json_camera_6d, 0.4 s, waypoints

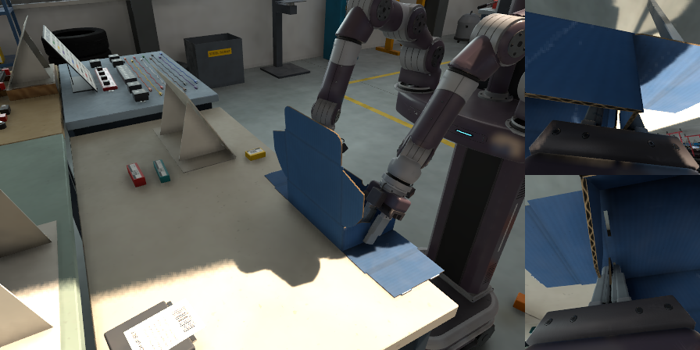R 117 34 1047, -23 90 37, 50 43 -75, 6. L 244 141 872, -44 86 25, 45 45 -77, 28. Base. Camera 1404, -3 -86 -52
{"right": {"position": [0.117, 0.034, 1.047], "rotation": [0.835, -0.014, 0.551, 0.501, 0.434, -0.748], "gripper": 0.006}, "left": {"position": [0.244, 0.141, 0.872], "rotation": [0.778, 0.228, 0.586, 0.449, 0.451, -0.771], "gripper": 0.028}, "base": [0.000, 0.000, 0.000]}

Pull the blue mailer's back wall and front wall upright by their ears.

{"right": {"position": [0.118, 0.039, 1.052], "rotation": [0.836, -0.031, 0.547, 0.503, 0.439, -0.744], "gripper": 0.000}, "left": {"position": [0.242, 0.143, 0.871], "rotation": [0.775, 0.231, 0.588, 0.450, 0.451, -0.771], "gripper": 0.029}, "base": [0.000, 0.000, 0.000]}
